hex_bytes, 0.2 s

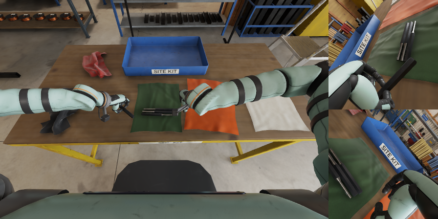R 80 464 300, 0 100 0, -16 0 99, 12, tips 14 22 91, 15 56 92, 6 37 63. L -191 509 310, -1 100 -1, -62 -1 -78, 4, tips 15 -26 90, 16 -47 92, 5 -38 52. Base. Head 0 55. Camera 556, 0 86 52, 100 0 0

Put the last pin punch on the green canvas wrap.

800800800800800800D878008008008008008008008008008F57367FF7F78066ADFFF800800800800800800800800800800800800800800
